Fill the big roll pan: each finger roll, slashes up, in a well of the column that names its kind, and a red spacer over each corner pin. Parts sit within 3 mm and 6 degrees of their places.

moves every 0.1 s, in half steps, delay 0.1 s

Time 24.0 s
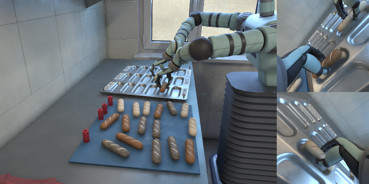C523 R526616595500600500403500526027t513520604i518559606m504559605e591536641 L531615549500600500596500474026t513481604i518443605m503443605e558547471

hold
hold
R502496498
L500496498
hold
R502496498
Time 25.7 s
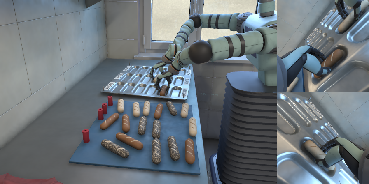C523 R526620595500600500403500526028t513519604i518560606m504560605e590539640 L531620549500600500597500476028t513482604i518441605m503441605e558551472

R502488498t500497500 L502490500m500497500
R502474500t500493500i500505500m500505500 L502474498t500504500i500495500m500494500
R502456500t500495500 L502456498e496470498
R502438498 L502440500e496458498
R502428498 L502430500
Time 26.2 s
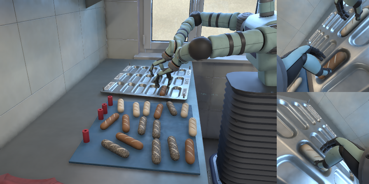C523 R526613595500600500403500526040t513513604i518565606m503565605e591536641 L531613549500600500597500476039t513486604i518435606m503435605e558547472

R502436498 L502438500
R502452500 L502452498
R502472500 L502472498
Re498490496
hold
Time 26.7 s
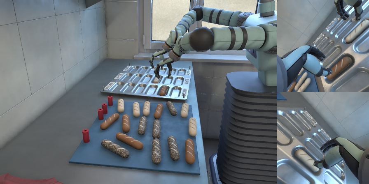C523 R526601595500600500403500526041t513513604i518566606m503566605e593528643 L531601549500600500597500476040t513487604i518435606m503434605e557538470

hold
hold
B502506505
B505517515
B508530525
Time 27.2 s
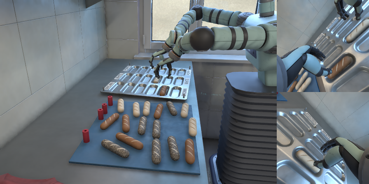C523 R525601593500600499403500524041t513513604i518566606m503566605e592527641 L530601547500600499597500477040t513487604i518435606m503434605e557538469

L497500486502500500500 B510541534
B512549541
B514555547
L504496502 B515560551
B515561552
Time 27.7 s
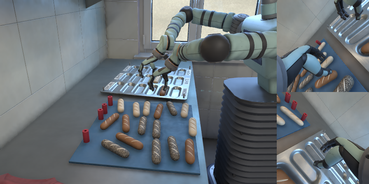C523 R508601545500600500400500510041t513513604i518566606m503566605e569527608 L520601501500600500600500492040t513487604i518435606m503434605e559538432

B514560551
B514556548
B513550542
B510541535
B508531526
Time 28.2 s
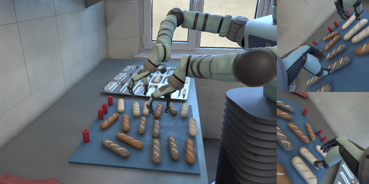C523 R497601487500600501400500492041t513513604i518566606m503566605e546527559 L517602445500600500600500510040t513487604i518435606m503434605e568538385

B505519516
hold
hold
hold
hold
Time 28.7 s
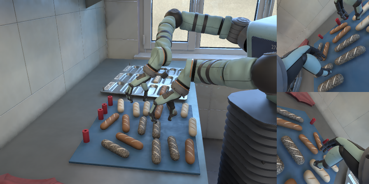C523 R497601475500600500401500488041t513513604i518566606m503566605e541527544 L518601435500600500599500514040t513487604i518435606m503434605e572538371

hold
hold
L502496498
hold
hold
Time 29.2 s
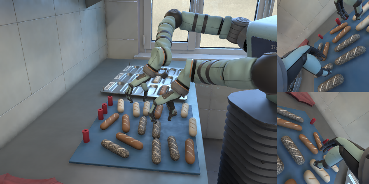C523 R496601475500600500401500488041t513513604i518566606m503566605e541527544 L518601434500600500599500514040t513487604i518435606m503434605e572538371

hold
R508496479500506500500 L512498483500504500500
R514496457500514500500 L523498464500510500500
R520496436500522500500 L535496445500514500500
R525500424500526500500 L540500437500518500500
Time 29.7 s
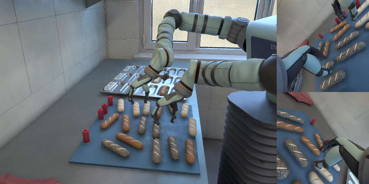C523 R498601469500600500400500495041t513513604i518566606m503566605e540527539 L521601429500600500600500509040t513487604i518435606m503434605e575538367

R522520438500520500500 L533520447500514500500
R514540461500514502500 L523538466500508500500
R505544484 L511540487500504500500
R502536498 L502530498
R502520502 L502516502
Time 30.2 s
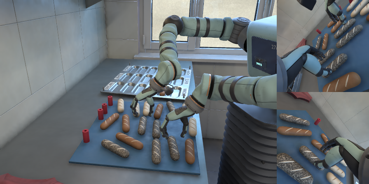C523 R501610457500600500400500509041t513513604i518566606m503566605e538532522 L527609419500600500600500500040t513487604i518435606m503434605e584542355

R504506502500500500500 L502506502500500500500
hold
hold
L502496502
hold
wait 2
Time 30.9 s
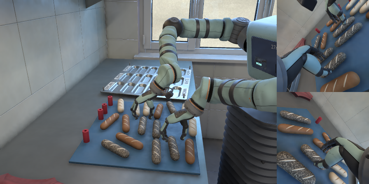C523 R502612457500600500400500509041t513513604i518566606m503566605e537534521 L527611419500600500600500500040t513487604i518435606m503434605e584544356

R498510502 L500512502
R496526502500502500500 L498526504
R498532502e499522486 L500532504
R502530502 L502530502
R502522502 L502520500
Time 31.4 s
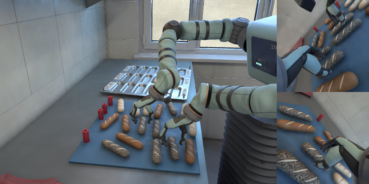C523 R501618457500600500401500510041t513513604i518566606m503566605e537537520 L526617420500600500600500500040t513487604i518435606m503434605e584548357

R502512502t500504500i500496500m500497500 L502512502t500496500i500503500m500503500
R502504500t500506500i500494500m500495500 L502506502t500494500i500505500m500505500
R502500500i500494500m500495500 Lt500494500i500505500
Rt500505500i500493500m500495500 L502498500t500495500i500506500m500505500
Rt500504500i500493500m500495500 Lt500496500i500506500m500505500
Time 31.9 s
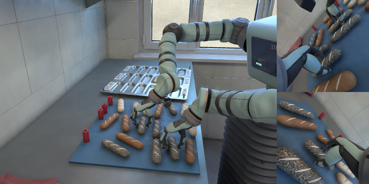C523 R501621457500600500401500510030t513518604i518560606m504561605e537540519 L526620420500600500600500500030t513481605i518439606m503439605e583551357

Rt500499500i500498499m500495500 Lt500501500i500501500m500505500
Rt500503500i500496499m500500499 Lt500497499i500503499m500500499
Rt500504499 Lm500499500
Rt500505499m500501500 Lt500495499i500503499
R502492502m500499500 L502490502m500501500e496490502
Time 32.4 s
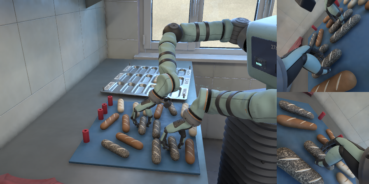C523 R501621457500600500401500510028t512518605i518557606m503559605e537540519 L526620420500600500600500500028t513481604i518442605m503440605e584551357

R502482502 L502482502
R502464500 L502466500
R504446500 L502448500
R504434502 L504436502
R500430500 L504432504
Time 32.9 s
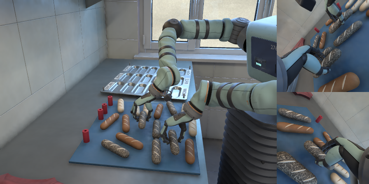C523 R501612457500600500401500510027t512519604i518557606m503559605e537536521 L526612419500600500600500500026t513480604i518442605m503441605e584546356

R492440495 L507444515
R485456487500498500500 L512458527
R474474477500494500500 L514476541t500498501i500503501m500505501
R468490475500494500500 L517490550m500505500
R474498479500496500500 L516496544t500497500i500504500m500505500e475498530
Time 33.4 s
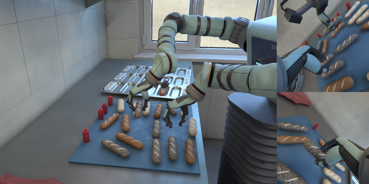C523 R496601453500600500400500507027t512519604i518557606m503558605e538529520 L529601426500600500600500500020t513477604i518445605m503444606e581538358

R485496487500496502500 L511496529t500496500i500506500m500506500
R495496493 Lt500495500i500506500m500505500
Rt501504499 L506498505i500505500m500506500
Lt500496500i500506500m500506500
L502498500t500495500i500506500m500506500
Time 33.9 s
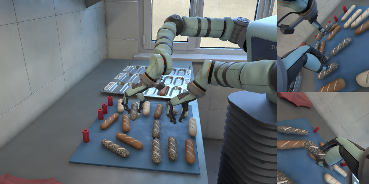C523 R493601451500600500400500505026t512519604i518557606m503558605e538531517 L531601432500600500600500500007t513471605i518453606m503452606e578538363

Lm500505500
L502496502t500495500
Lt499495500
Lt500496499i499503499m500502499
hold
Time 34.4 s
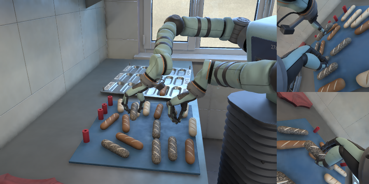C523 R493601451500600500400500505026t513519604i518557606m503558605e538531517 L531601432500600500600500500000t513466605i518457606m503458606e578538363

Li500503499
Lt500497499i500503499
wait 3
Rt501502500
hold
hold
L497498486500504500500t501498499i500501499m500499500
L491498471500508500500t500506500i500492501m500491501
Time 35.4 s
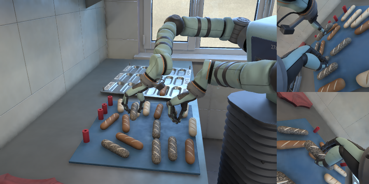C523 R493601451499600500400499505026t513519604i518557606m503558605e538531517 L531601432500600500600500500000t512466605i518458606m503459605e578538363

L484496456500512500500t500516501i501482501m500481501
L481500450500514502500t500520500i500480500m500479500
L486520459500510502500i500484499
L490538473500506500500
L497542488500504500500
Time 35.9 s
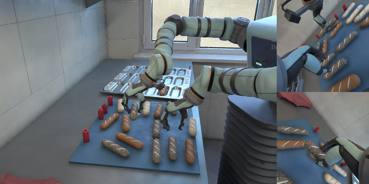C523 R493601450499600500400499505026t513519604i518557606m503558605e538531517 L527603421499600500599501490033t512483605i518439606m503438605e585539355

L500534498
L502518502
L504506502
hold
hold
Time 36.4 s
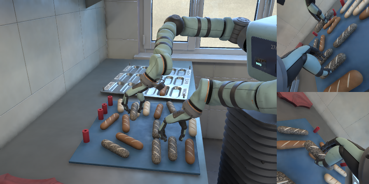C523 R493601451500600500400499505026t513519604i518557606m503558605e538531517 L526611419500600500599500488039t512487604i518435605m503435605e586544354

hold
hold
hold
L502496504
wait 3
L502512500
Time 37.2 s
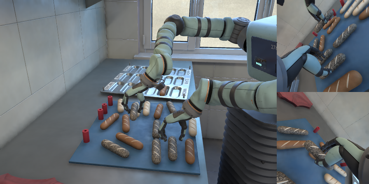C523 R493601451499600500400499505026t513519604i518557606m503558605e538531517 L526611419500600500599500488039t512487604i518435605m503435605e585545355

L502526498
L502532500
L502530500
L504522502
L502512502t500496500i500503500m500503500
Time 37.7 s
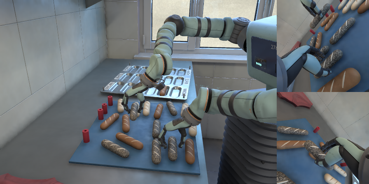C523 R493601451500600500400500505026t513519604i518557606m503558605e538531517 L526619419500600500599500488039t512487604i518435605m503435605e585549355

L502506500t500494500i500505500m500505500
Lm500505500
Lt500496500i500505500m500505500
Lt500501500i500505500m500503500
Li500505500m501500500
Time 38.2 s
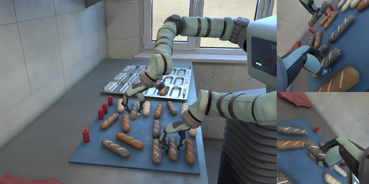C523 R493601451499600500400499505026t513519604i518557606m503558605e538531517 L526621419499600500599501488029t512482605i518440605m503441606e585551355

Lt500496499i499501499m500501499
hold
Lm500502500
Lt501496500i500501500
hold
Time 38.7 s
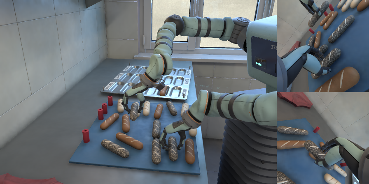C523 R493601451500600500400500505026t513519604i518557606m503558605e538531517 L526621419500600500599500488028t512481604i517441605m503441605e585551355

L502490502t500497500e494490503
L502482502
L502466502
L502448502
Rt499503499 L502436502
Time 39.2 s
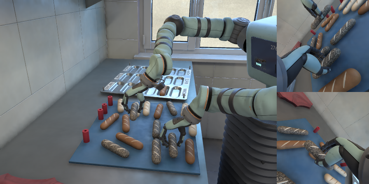C523 R493601451500600500400500505026t513519604i518557606m503558605e538531517 L526616419499600500599501488027t513481605i518441605m504442606e585548355

L502432500
L502442502
L500456502
L502474502
hold
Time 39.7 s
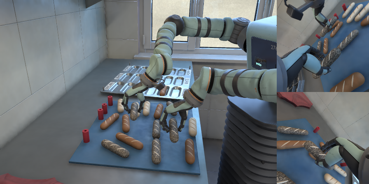C523 R493601451499600500400499505026t512519604i518557606m503558605e538531517 L526602419499600500599501488027t513481605i518441605m504442606e586538354

L502496500
hold
Rt501503500
B500497499
B499491498
B498483497
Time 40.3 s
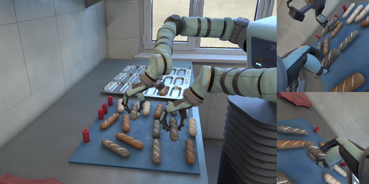C523 R493601451499600500400499505026t512519604i518557606m503558605e538531518 L526601420499600500599501488027t513481605i518441605m504442606e586538354

B497477495
B496471493
B495464492
B495458491
B494454490
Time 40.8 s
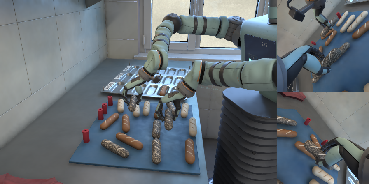C523 R491601471499600500400499508026t513519604i518557606m503558605e538531534 L523601439499600500599501485027t513481605i518441605m504442606e582538369

B493449489
B493444488
B493440487
B492437486
B491434485
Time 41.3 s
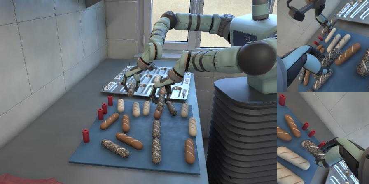C523 R489601509499600500401499512026t513519604i518557606m503558605e538531568 L520601475500600500598501481027t513481605i518441605m504442606e576538402

B491432485
B491430485
B490429484
B490429484
B490430484
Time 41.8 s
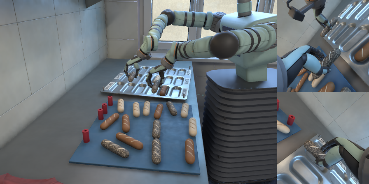C523 R489601557500600500402500518026t513519604i518557606m503558605e542531612 L518601521500600500597500475027t513481605i518441605m504442606e570538444

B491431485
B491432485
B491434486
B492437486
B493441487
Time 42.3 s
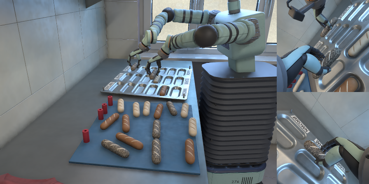C523 R492601604500600500403500524026t513519604i518557606m503558605e548531657 L518601567500600500595500470027t513481605i518441605m504442606e566538487

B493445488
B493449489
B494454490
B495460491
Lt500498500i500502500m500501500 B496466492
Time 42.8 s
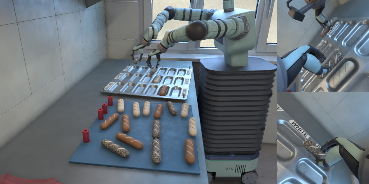C523 R496601639499600500404500528026t513519604i518557606m503558605e554531691 L521601601499600500594500465025t513479604i518442605m504443605e564538520

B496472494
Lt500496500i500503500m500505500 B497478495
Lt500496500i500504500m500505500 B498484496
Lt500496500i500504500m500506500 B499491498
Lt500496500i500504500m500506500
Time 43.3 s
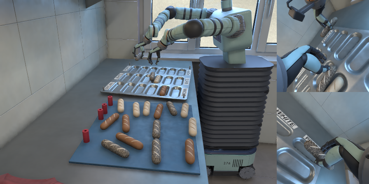C523 R498601655499600500405500530026t513519604i518557606m503558605e558531707 L522601616499600500593500464016t513475604i517446605m504447605e564538537

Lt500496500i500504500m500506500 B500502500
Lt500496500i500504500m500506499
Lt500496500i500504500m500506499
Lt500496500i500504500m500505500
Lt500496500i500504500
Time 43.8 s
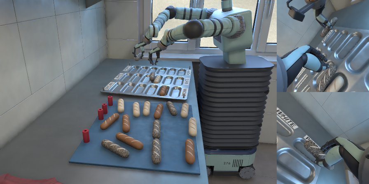C523 R498601654500600500405499530026t513519604i518557606m503558605e558531708 L522601615500600500593501464003t513469604i517452605m504456605e564538537

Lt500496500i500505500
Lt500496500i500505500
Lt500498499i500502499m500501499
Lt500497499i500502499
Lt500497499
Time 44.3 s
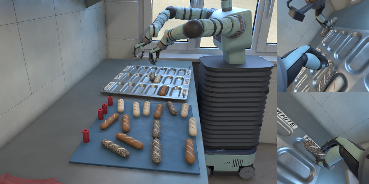C523 R498601654500600500405499530026t513519604i518557606m503558605e558531708 L522601616500600500593501464000t513466604i518456605m504459605e564538537

hold
hold
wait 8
R500496496 L499496484500492500500t500499499i500501499m500499500
R499496490 L495496465500482500500t500507501i500493501m500491502
R499496484 L490498451500474500500t500517501i501483501m500484501
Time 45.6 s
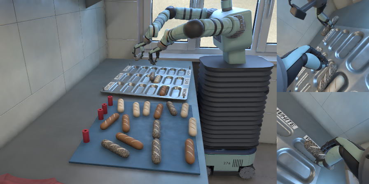C523 R498601654500600500405500530026t513519604i518557606m503558605e558531707 L522601613500600500595500468000t513465604i518456605m504458605e565538536

R498496482 L489500443500468500500t500521500i500480500m500483500
R499496484 L490512451500474500500m500483499
R501496490 L495526467498484500500
L499528486498492500500m500494500
L500520498i500499500
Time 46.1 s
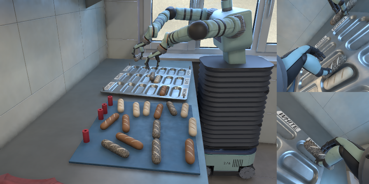C523 R497601650500600500405499530026t513519604i518557606m503558605e557532703 L519606601500600500599500488039t513486604i518435605m503435605e568539531

L502510502
L504502502
R502496500
hold
hold
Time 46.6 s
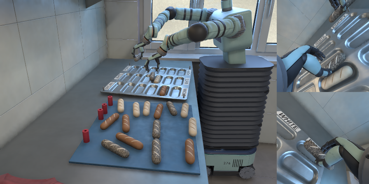C523 R497601650500600500405499530026t513519604i518557606m503558605e557532703 L519608601500600500599500489040t513487604i518435605m503434605e568541531

hold
hold
L502496502
R504496504
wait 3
L500512500500500496500t500497500i500502500m500501500
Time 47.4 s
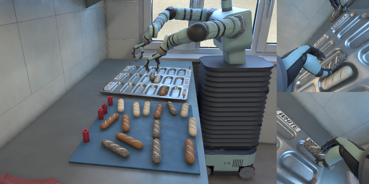C523 R497601650500600500405499530026t513519604i518557606m503558605e557532703 L519608601500600500599500489041t513487604i518435605m503434605e568541532

L498528500499502490500t500496500
L496532502497502486500t500498500i500501500
L498530502497500486500m500501500
L502522500499500490500t500501500
L504512500t500498500i500503500m500503500
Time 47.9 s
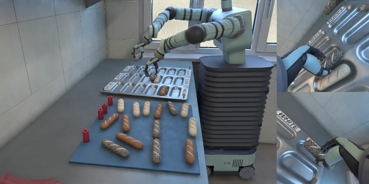C523 R497601650500600500405500530026t513519604i518557606m503558605e557532703 L518616601510599498599490488037t513485604i518436605m503435605e566544534

L502504502t500496500i500505500m500505500
L502500502i500505500m500505500
Lt500496500i500505500m500505500
Lt500501500i500505500m500505500
Li500499500m500505500
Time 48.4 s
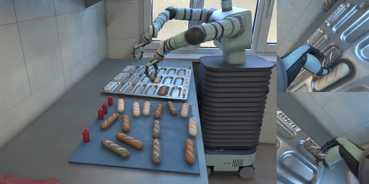C523 R497601650500600500405499530026t513519604i518557606m503558605e557532703 L518618601511599498599489488028t513482604i518441606m503441605e566545534

Lt500497500i500501500m500500499
Li500501499
Lt500495499i500503499
Lm500501500
Li500502500
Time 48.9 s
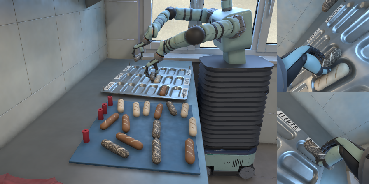C523 R497601650500600500405499530026t513519604i518557606m503558605e557532703 L518618601511599498599489488027t513481604i518442605m503442605e566545534

L504492500t500497500
L504484500
L504470502500500504500e500482498
L504456502501500508500e502474496
L504446500501498510500
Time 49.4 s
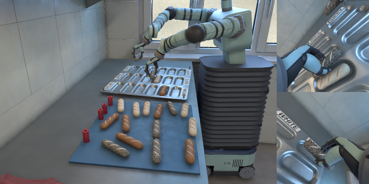C523 R497601650500600500405499530026t513519604i518557606m503558605e557532703 L519613601509600499599491488027t513481605i518442605m503442605e566543534

L502442500501500512500
L504450502501500510500
L504462500501500508500
L502478502
L502490502500500502500
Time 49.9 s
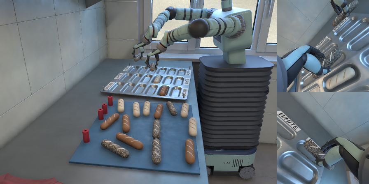C523 R497601650500600500405499530026t513519604i518557606m503558605e558532703 L519602601500600500599500488026t513481605i518443605m503442605e569536531

hold
L502496500
L504496504
R498496502 L512496519500502500500
R494498501 L520496540500504500500
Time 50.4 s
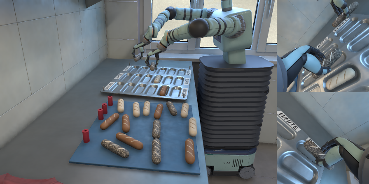C523 R497601650500600500405499530026t513519604i518557606m503558605e557532703 L519601602500600500599500488026t513481605i518443605m503442605e569536531

R488498503500498500500 L532496565500506500500
R484498504 L542498584500508500500
R482506504 L546506593500510500500i500502500m500502500
R482516502500498502500 L547516595500510500500e461520575
R484530503 L544530586500510500500e467528575
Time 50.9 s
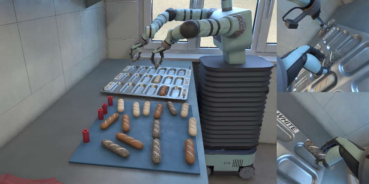C523 R492603650500600500404500529026t513519604i518557606m503558605e557535702 L529603622500600500598500481026t513481605i518443606m503443605e561539543

R486540503500498500500 L539540576500508500500e473536570
R490542501500498500500 L529542557500506500500
R494536499 L521536536
R500526500 L512524517502502500500
R502514500 L506514505
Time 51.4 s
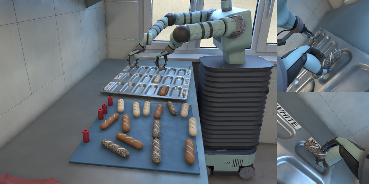C523 R488614651500600501404500528026t513519604i518557606m503558605e557543698 L536613638500600500597500475026t513481605i518443606m503443605e555547560

R504506500
L502500498
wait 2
R502496500
hold
L502498500
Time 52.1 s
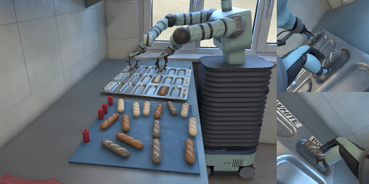C523 R488616651500600501404499528026t513519604i518557606m503558605e557545698 L536615638500600500597500475026t513481605i518443606m503443605e555550560

R502504500t501502500 L500506502
R502512500 L500512502500502500500
R504514500 L502514502
R504514500t500502500i500498500 L502514500t500499500i500501500m500501500
R504508500t500501500i500499500 L502508500m500501500
